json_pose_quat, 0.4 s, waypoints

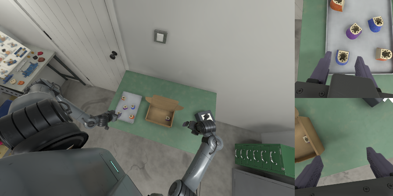R 497 -95 185, 4 8 -100, 33 -94 -7, 94. L 169 400 66, 48 20 -86, 37 -93 -1, 53. Base. Camera 199 43 985, 26 29 -92, 73 -68 0
{"right": {"position": [0.497, -0.095, 0.185], "rotation": [0.038, -0.985, -0.165, -0.028], "gripper": 0.094}, "left": {"position": [0.169, 0.400, 0.066], "rotation": [0.053, -0.946, -0.182, -0.262], "gripper": 0.053}, "base": [0.000, 0.000, 0.000]}

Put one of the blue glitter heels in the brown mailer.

{"right": {"position": [0.498, -0.095, 0.186]}, "left": {"position": [0.178, 0.404, 0.026], "rotation": [0.052, -0.946, -0.182, -0.261]}}
